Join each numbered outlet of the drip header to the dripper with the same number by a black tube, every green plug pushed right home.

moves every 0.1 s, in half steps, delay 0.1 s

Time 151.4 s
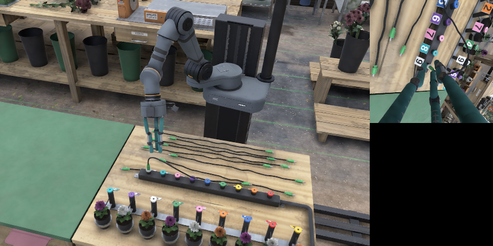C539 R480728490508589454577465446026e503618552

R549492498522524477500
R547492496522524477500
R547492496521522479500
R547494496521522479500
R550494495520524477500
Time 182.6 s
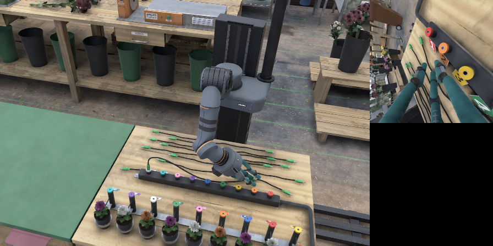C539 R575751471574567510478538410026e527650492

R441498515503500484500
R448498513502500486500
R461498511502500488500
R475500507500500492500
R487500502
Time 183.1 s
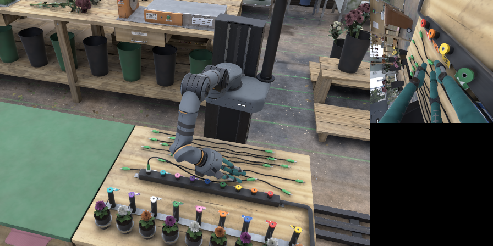C539 R563751474581558511482541411026e515656494

hold
R500500500
hold
R504500501
R516502503
R532502506
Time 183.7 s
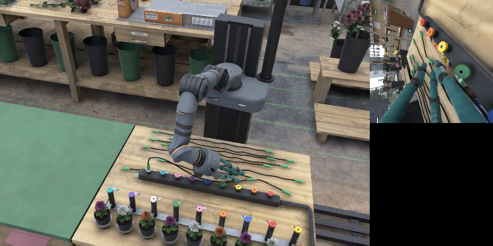C539 R563751474581557510482541411026e513657494

R547504510
R555506513
R549510511
R539514508
R526516504
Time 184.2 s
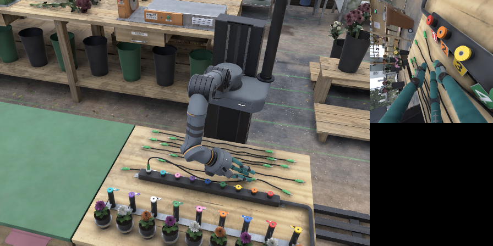C539 R575753477581557511483541411026e521656492

R516516503
R506510500
hold
R501500490
R502500482
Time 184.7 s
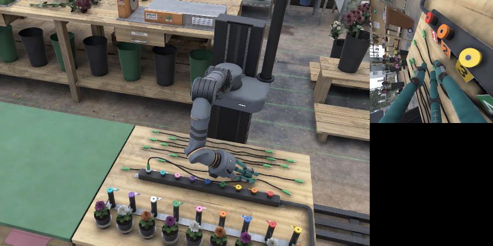C539 R578755477581557511483541411026e523658490

R503500476
R503502478
R502500486
R499500496500502500500
R499500504
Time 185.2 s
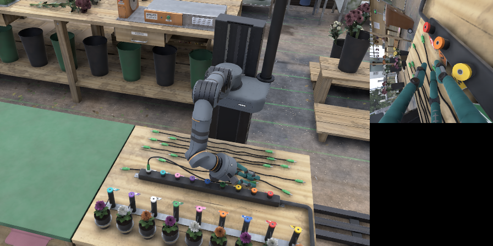C539 R579755472581557511483542411026e525660489

R500500508
R500500506
hold
hold
R496502499
R494504498
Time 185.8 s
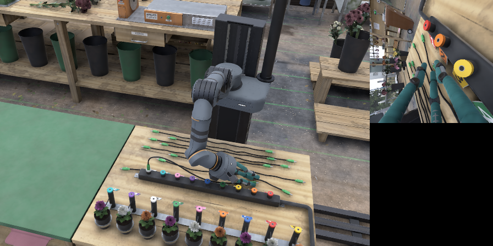C539 R579755473581557510482542411026e524659489

R492506498
R494508498
R498508499
R500508500
R500506500
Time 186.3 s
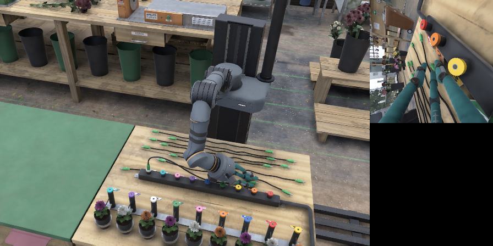C539 R577757473581557510482542411026e523661489

hold
hold
R501504503499500502490
R501504503499500502490
R499504502500500500490
R499502502502498501479
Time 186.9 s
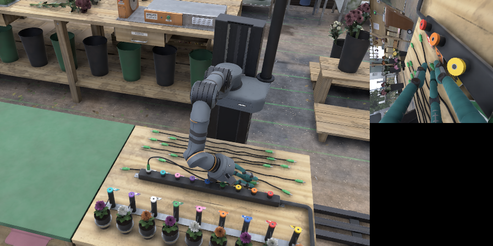C539 R577758473581557510482541411018e523661489

R500502500
R503500499500500500500
hold
hold
R500500500
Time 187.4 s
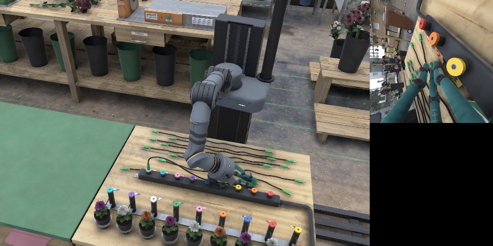C539 R577758473581557510482542411015e523661488

hold
hold
R496486499500500506500
R490470497500500515500
R487452494499498525500
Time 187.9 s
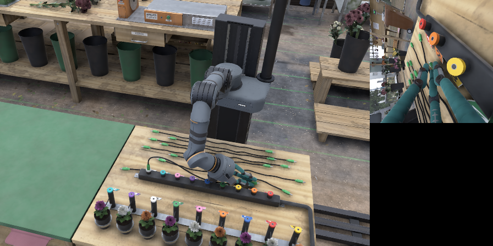C539 R577757473581558510481541411014e523660489

R483438493497494530500
R478432489496490534500
R474430488494486534500
R473430487492482531500
R473434487492480531500
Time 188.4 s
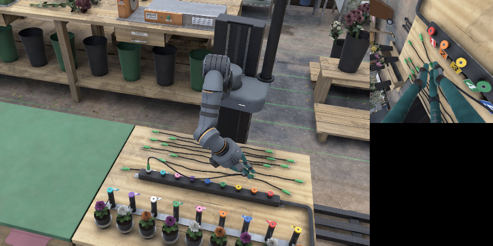C539 R572740470561578511476531408014e533637500

R471436487492480531500
R471438487492478531500
R465440485491478531500
R461444484491478531500
R457448483491480531500
